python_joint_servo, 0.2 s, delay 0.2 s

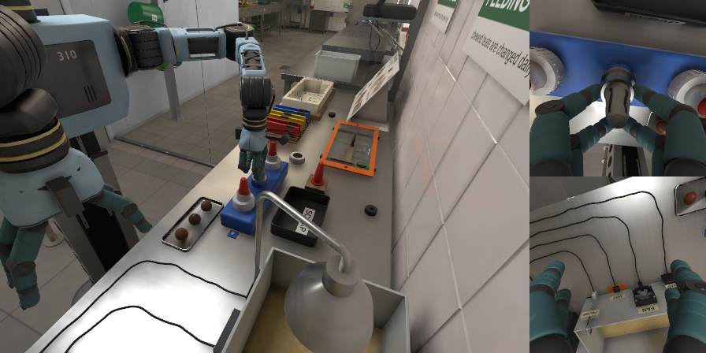R joints 104 34 -90 87 -79 98 144, 508 -140 244, 0 0 -100, 0 100 0, 112, tips 19 -66 131, 19 66 131, -19 66 131, -19 -66 131. L joints 97 69 -106 115 88 -81 159, 424 287 94, -1 0 -100, 39 -92 -1, 27, tips 19 21 130, 19 -22 131, -19 -7 126, -19 7 126. Torso joints 731. Camera 797 -175 515, -47 65 -60, 79 61 5
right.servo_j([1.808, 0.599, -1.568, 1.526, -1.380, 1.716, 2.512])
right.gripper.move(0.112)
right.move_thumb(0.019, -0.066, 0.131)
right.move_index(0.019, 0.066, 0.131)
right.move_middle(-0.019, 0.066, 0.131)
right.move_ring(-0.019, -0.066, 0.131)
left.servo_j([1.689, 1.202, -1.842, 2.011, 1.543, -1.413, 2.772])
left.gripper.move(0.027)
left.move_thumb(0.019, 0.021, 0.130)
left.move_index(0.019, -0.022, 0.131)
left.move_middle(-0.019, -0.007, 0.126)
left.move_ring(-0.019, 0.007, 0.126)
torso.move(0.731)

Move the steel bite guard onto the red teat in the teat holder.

left.servo_j([1.800, 1.219, -1.804, 2.027, 1.634, -1.518, 2.769])
left.gripper.move(0.012)
left.move_thumb(0.019, 0.011, 0.127)
left.move_index(0.019, -0.007, 0.127)
left.move_middle(-0.019, -0.008, 0.127)
left.move_ring(-0.019, 0.009, 0.127)
